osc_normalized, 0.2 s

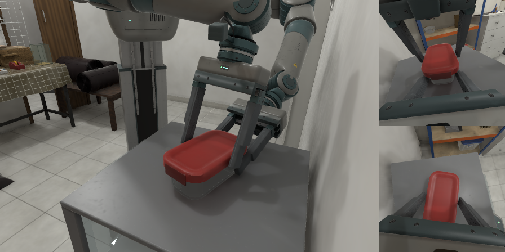R 788 -6 64, 16 -31 -94, -89 -46 0, 108. L 768 33 22, 42 -81 -40, -89 -46 0, 79. Camera 1148 -172 298, -85 30 -43, 32 95 1

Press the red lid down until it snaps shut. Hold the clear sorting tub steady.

[0.007, -0.001, 0.002, 0.000, 0.000, 0.000, -0.81, 0.006, -0.002, -0.004, 0.000, 0.000, 0.000, -0.79]
